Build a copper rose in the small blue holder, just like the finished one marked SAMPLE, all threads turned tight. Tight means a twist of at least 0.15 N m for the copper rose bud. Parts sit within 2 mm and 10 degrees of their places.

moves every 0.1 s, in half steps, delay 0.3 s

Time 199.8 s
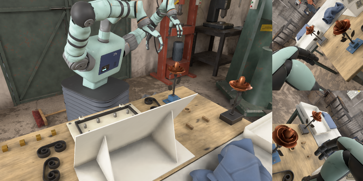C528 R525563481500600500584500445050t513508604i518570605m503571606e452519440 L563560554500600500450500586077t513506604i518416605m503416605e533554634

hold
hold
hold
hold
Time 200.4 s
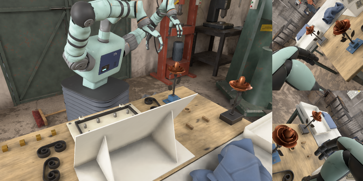C528 R525563480499600500584500445050t513508604i518570605m503571606e452519440 L563560554500600500450500586077t513506604i518416605m503416605e533554634

done
